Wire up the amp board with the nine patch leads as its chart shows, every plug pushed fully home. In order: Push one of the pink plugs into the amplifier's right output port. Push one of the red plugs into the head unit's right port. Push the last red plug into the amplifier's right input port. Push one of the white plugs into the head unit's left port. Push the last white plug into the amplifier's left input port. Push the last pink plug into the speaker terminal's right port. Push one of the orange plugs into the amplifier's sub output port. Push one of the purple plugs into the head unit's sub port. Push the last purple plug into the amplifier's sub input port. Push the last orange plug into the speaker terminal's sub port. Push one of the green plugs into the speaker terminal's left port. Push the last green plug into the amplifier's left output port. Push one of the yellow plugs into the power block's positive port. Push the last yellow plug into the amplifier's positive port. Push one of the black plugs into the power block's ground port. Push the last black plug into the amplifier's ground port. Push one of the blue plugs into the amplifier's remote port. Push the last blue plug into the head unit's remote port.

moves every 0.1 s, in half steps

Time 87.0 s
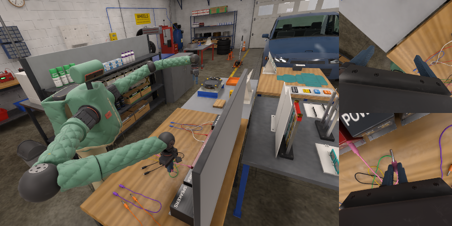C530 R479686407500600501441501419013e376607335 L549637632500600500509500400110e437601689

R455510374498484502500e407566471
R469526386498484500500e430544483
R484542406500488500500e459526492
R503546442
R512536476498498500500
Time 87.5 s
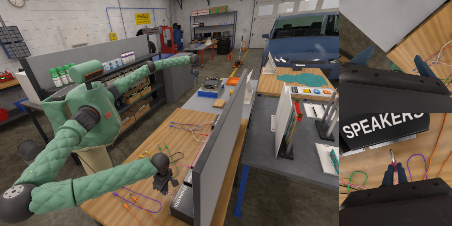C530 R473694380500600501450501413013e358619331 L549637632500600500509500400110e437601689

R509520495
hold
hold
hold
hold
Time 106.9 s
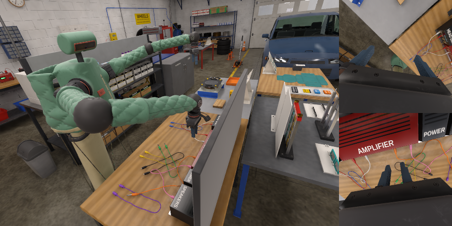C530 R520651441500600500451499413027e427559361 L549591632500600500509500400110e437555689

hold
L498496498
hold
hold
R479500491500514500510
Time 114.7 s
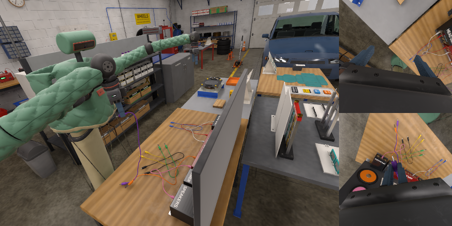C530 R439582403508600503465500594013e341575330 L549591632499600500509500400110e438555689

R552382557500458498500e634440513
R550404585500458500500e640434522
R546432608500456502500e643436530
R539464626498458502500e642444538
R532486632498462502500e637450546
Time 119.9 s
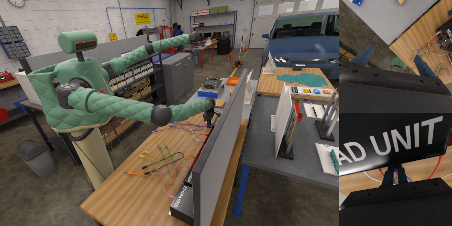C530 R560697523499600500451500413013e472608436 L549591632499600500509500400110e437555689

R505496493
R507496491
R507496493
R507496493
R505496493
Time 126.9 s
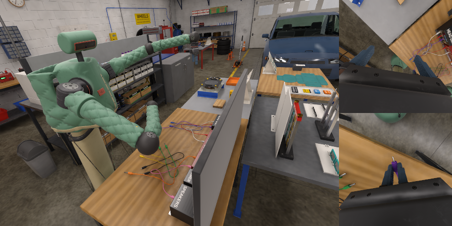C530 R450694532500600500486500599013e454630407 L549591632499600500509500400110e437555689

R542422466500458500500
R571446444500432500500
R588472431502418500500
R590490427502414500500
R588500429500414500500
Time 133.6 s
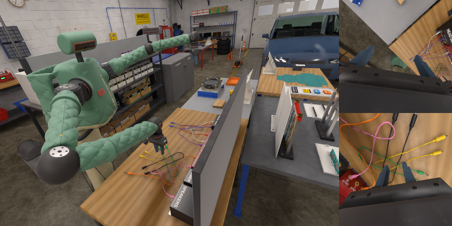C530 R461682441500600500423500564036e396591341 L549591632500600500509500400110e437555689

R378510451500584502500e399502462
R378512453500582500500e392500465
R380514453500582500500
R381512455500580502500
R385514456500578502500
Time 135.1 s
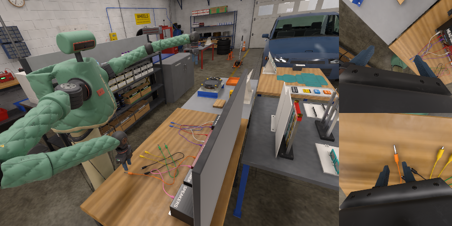C530 R415688424500600500522500598036e344587330 L549591632500600500509500400110e438555689

R498498502
hold
hold
hold
R498498502
R498502502
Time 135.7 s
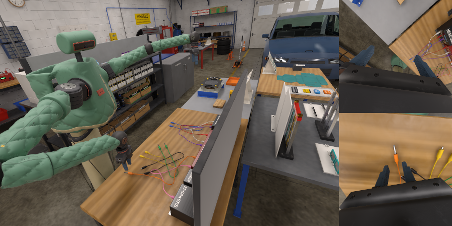C530 R415688424500600500522500598036e344587330 L549591632499600500509500400110e438555689

R498510502500502500500
R497524504500506500500
R499540504500510500500
R501550504500510500500
R500554502500508500500
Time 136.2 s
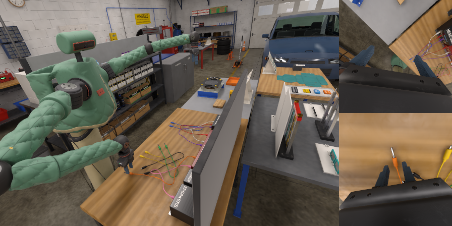C530 R416698425499600500528500596036e349590330 L549591632499600500509500400110e438555689

R498546502
R498532502e532510503
R498516502
hold
hold
hold
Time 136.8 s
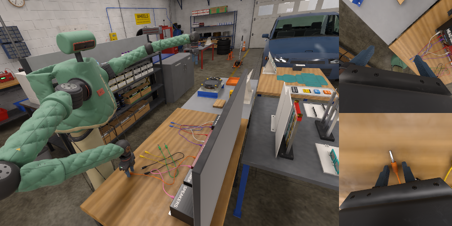C530 R415704425500600500529500596036e353592331 L549591632500600500509500400110e437555689

R498498500500502500464
hold
hold
hold
hold
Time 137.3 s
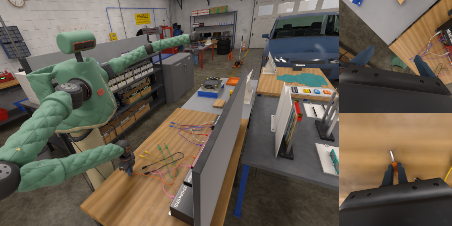C530 R415704425499600500530500595013e353592331 L549591632499600500509500400110e438555689

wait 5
R500498500
hold
hold
hold
R498480500
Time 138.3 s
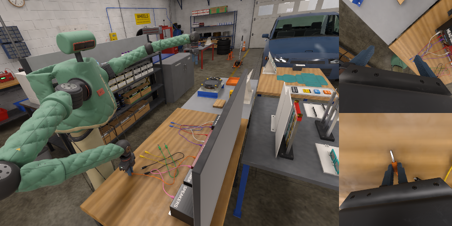C530 R416704425499600500530500595013e354592331 L549591632499600500509500400110e438555689

R500456498500498500500
R505422493500488500500
R513402484500472500500
R529422468500446500500
R544460454500422500500
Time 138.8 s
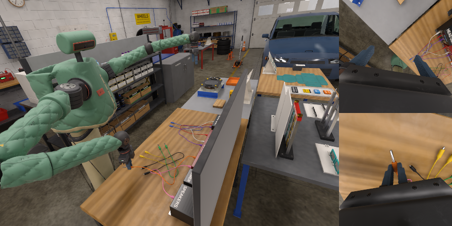C530 R420686420499600500502500600013e344587330 L549590632500600500509500400110e437555689

R553484446500410500500
R553494444500410500500
R553500444500408498500
R551502443500406498500
R551500443500406498500
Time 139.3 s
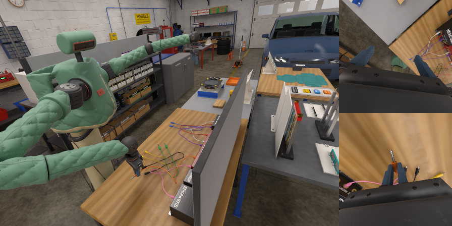C530 R435685405499600501427499568013e343585330 L550591632499600500509500400110e438555689

R553500444500404500500
R553500444500402500500
R555500444498402498500
R556500442500404498500e534500501
R553500444500406500500e536500500
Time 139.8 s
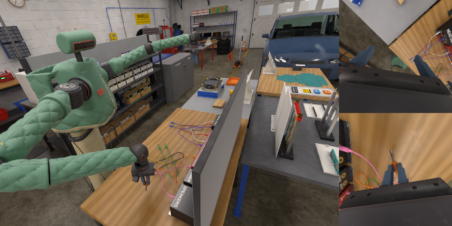C530 R449686389499600501401499488013e346585330 L550590632499600500509500400110e438555689

R551498443500406500500e538500502
R553502444498404498500
R555506444498406498500
R557526444500416500500
R557542448500430500500
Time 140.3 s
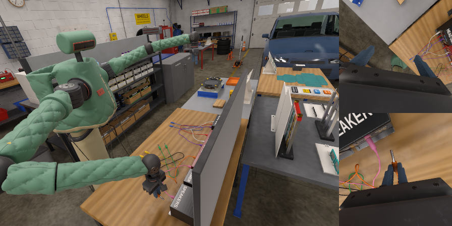C530 R464690374499600501440500420013e354586330 L549590632500600500509500400110e437555689

R544546464498458500500
R527538482
R509520495
R498504502500500498500
hold
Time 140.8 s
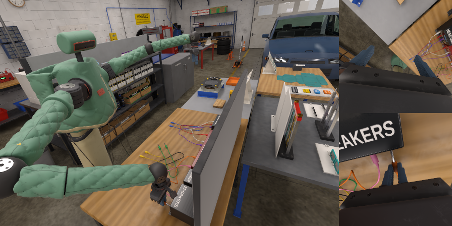C530 R469698370500600500451500413013e361588331 L549591632499600500509500400110e437555689

hold
R500496502
hold
R502498502
R502496502
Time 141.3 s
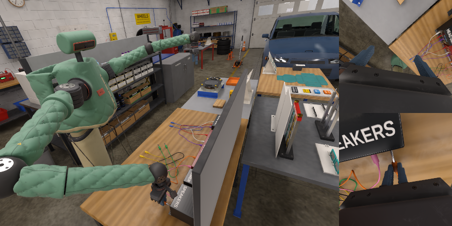C530 R470698370500600500451500413013e361588331 L550591632499600500509500400110e437555689

hold
hold
hold
hold
R500496500
R500496498
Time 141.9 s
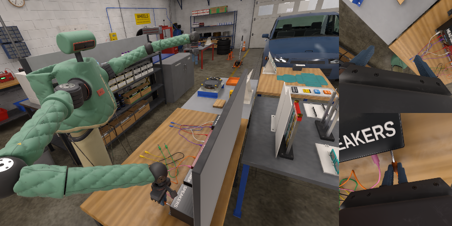C530 R470697370500600500451500413013e361588331 L549590632500600500509500400110e437555689

R503494496
R507496495
R509496495
R509496495
R509496495e526498504
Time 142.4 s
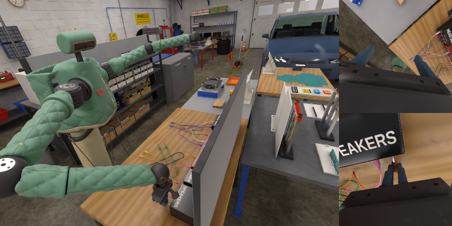C530 R472697369500600500451500413013e362589331 L549591632499600500509500400110e437555689

R509496495
R507496495
R507498495
R509498495
R511498494
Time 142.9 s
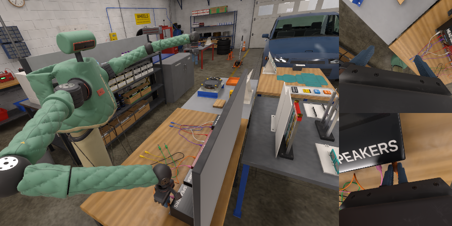C530 R474697367500600500451500413013e365588332 L549591632500600500509500400110e437555689

R511498494
R509498493
R511498494
R513498492
R518498491
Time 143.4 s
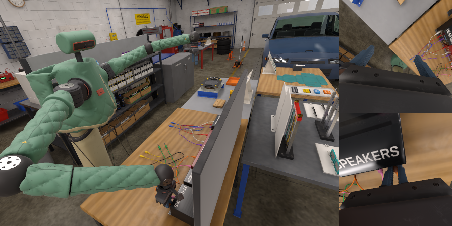C530 R476697366499600501451500413013e367588332 L549590632500600500509500400110e438555689

R516498490
R511498494
hold
hold
hold
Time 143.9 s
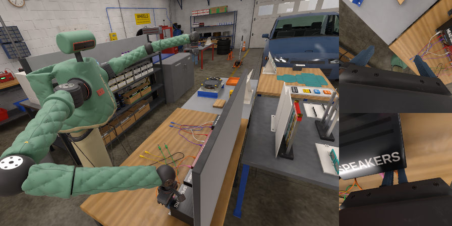C530 R478697366499600500451500413013e368589332 L549591632500600500509500400110e438555689

hold
R502498498
R500498500498500498513
R500498502
hold
hold
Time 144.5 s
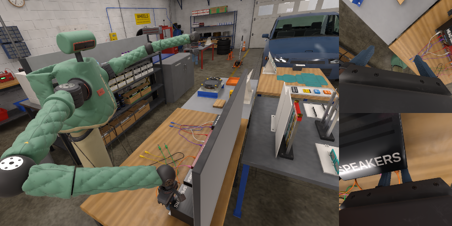C530 R478697366500600500451500413026e368589332 L550591632499600500509500400110e437555689

R496492501
R493476503
R493456507500502500500
R488428522500516500500
R484414540500534500510
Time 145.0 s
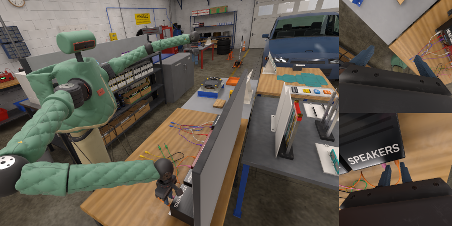C530 R476687368500600500444500417026e364587332 L549590632500600500509500400110e437555689

R482432566500558500500
R483464584500578500500e526498504
R484488593500588502500e542498506
R486496591500590500500
R486498593500590500500
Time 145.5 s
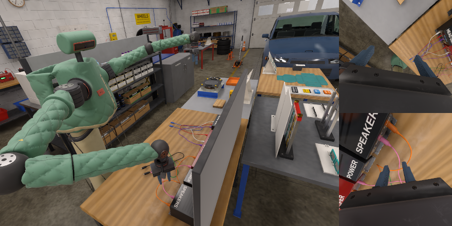C530 R473680390500600499403500475036e366585332 L550591632499600500509500400110e437555689

R483500595502590500500
R482496590502590500500
R482498592500592500500
R482500588500588500500e558508515
R486500591500588500500
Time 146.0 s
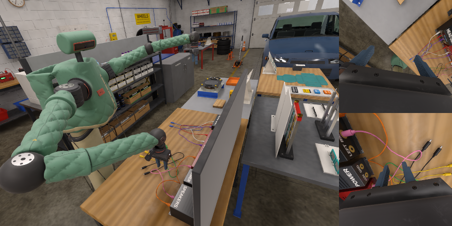C530 R469681414500600500415500553036e376588334 L549590632500600500509500400110e437555689

R486500591500590500500
R484504591500590500500
R484504593500592498500
R482504588500588500500e570522529
R482506588500588500500e576522534
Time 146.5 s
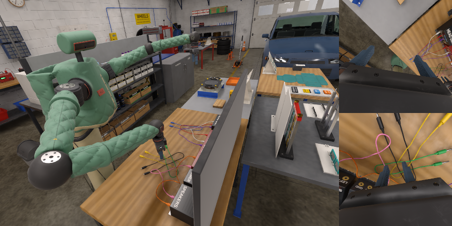C530 R466682438499600500480500598036e391593339 L549591632499600500509500400110e437555689

R484506591500590500500e575528536
R484508591500590500500e575536540
R484508591500590500500e576536544
R484510591500590500500
R484510591500592498500
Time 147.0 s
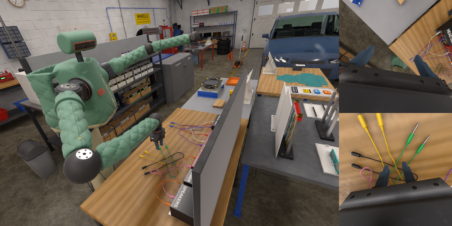C530 R462685462499600500557501582036e409601349 L550591632499600500509500400110e437555689

R482512588500588500500
R483512580500582500500e561546550
R487508559500562500500e546534542
R492504537500540498500e530524529
R495500517502520498500e516510515
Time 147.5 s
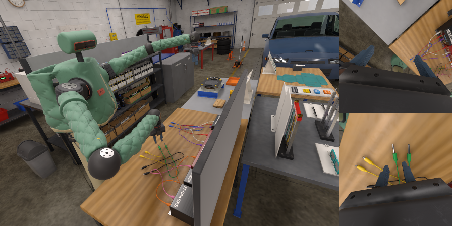C530 R460688478500600500592500539036e421611359 L550591633499600500509500400110e437555689

R495500503e507506507
hold
hold
hold
hold
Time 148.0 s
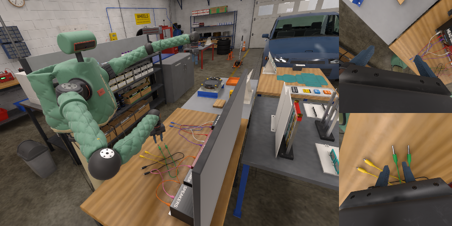C530 R460688478500600500593500538036e421612359 L549591632499600500509500400110e437555689

R496498497
R495498495
hold
hold
hold
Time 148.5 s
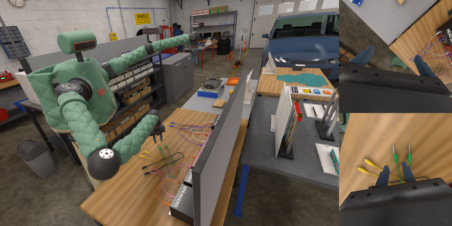C530 R459688478500600500592500538036e421611359 L549591632499600500509500400110e437555689

R498508498
R500518498
R500534498500502500500
R500546498
R498554498500502500500
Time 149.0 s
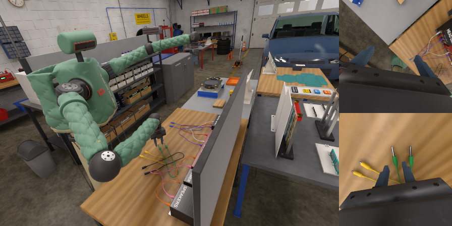C530 R460696477500600500593500537036e420615360 L550591632499600500509500400110e437555689

R498554498e506522513
R498538500
R498524500
R498510498
hold
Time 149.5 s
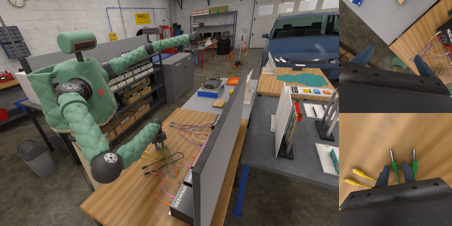C530 R460704477499600500593500537036e420619361 L550591633499600500509500400110e437555689

hold
R498498500500502500464
hold
R498498498500500500500
hold
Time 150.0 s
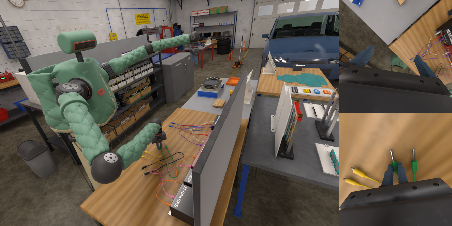C530 R460704477499600500593501536013e420619361 L550591632499600500509500400110e437555689

hold
R496498499
hold
hold
hold
hold
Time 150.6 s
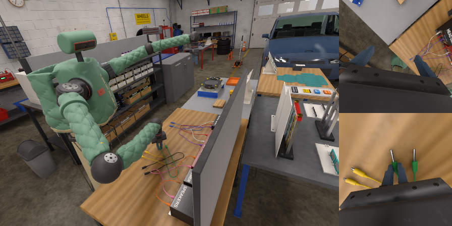C530 R460704477499600500593501536013e420619361 L549591632499600500509500400110e437555689

R498480498
R498460498
R500432498500498500500
R501406494500494500500e509456493
R506380487500482500500e506436485
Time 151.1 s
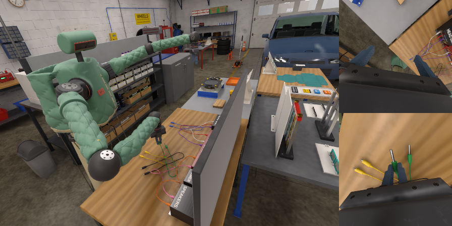C530 R460688477500600500592500539013e420613359 L550591632499600500509500400110e437555689

R512370478500470500500e501426480
R515368470500462500500e495430481
R517366468500456500500e493426481
R518364464500454500500
R518366464500454500500
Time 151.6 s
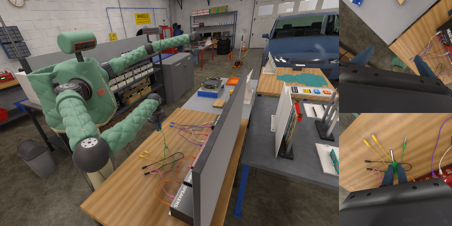C530 R465653469500600500571500570013e417593353 L549591632499600500509500400110e437555689

R517366466500454500500
R519364467500454500500e490438488
R520368465500454502500e493440493 Le514500488
R520364465500454502500e493448495
R517366466500454500500e496450499
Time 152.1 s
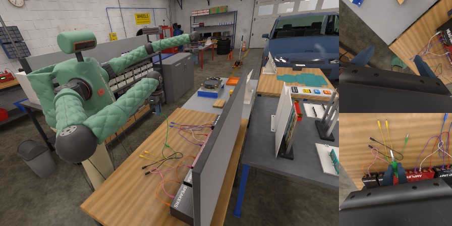C530 R470618460499600501536500593013e412577349 L550591632500600500509500400110e437555689

R518370464498454500500e498454500
R518368464500454500500
R517366466500454500500
R517364466500454500500
R519366469500452500500e516460515
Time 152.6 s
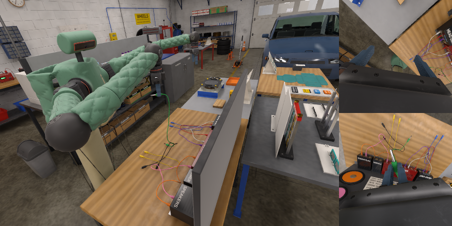C530 R476583452499600500494500600013e410565349 L549591632499600500509500400110e437555689

R525366480500446500500e529454525
R532374501498442500500e548450540
R544402545498436498500e560422558
R553438587500434498500e562398572
R555476614500436500500e560388582
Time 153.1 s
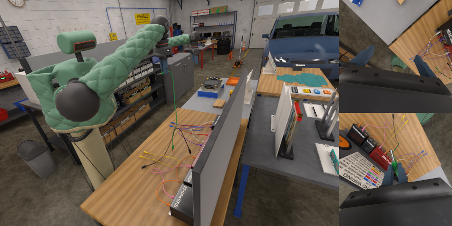C530 R487559461499600500442500581013e420546360 L550591632499600500509500400110e437555689

R545514612500440498500e565434579
R519556570502434498500e550502542
R491590509502428498500e521558495
R467600450502434498500e483578455
R450596417502442500500e453576436
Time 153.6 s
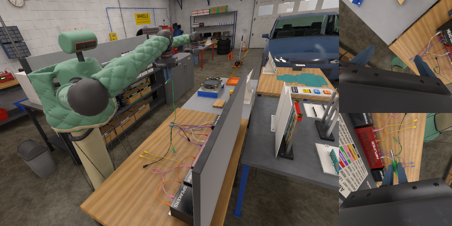C530 R488577468500600499406500535013e425546363 L550591632499600500509500400110e437555689

R444592406502448500500e438576432
R445588410500454500500e431566437
R449592413500454500500
R452592416500452502500
R457596414500452502500
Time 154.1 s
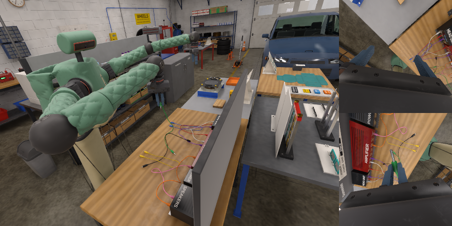C530 R475602445500600500400500491013e403563345 L549591633500600500509500400110e437555689

R461598415500454500500
R463602413500454500500e415546460
R467602414500454500500
R472604421500454500500
R474612423500452500500
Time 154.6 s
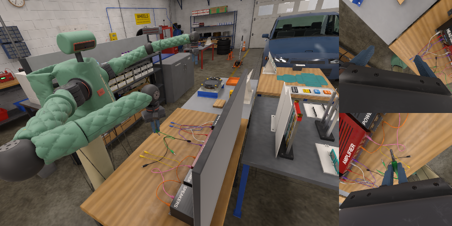C530 R466630423499600501413499451013e379576335 L549590632500600500509500400110e437555689

R479612426500452498500
R483612427500454498500
R487616427498456500500
R494614432498458500500e479514495
R504616434500462498500
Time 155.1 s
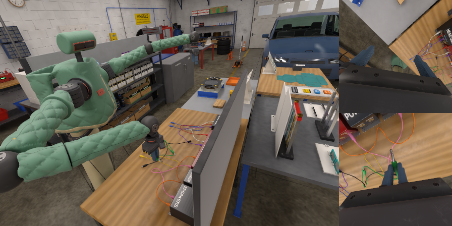C530 R464661404499600500439500420013e363583331 L549591632500600500509500400110e437555689

R514614437500468498500
R533614444500478500500
R552606453498490500500
R558596463498496498500
R551582473
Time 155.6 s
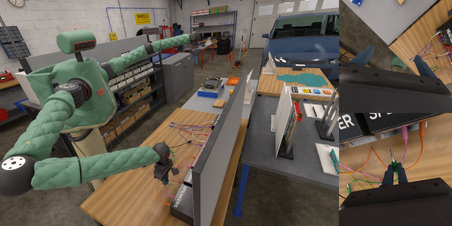C530 R475690391499600500451500413013e369589333 L550591632499600500509500400110e437555689

R537560482
R524536490
R511516496
hold
hold
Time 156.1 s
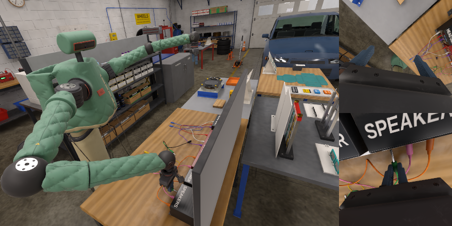C530 R479698388500600500451500413013e375593334 L549590632500600500509500400110e437555689

R500496502
hold
hold
R500496502
R499494504
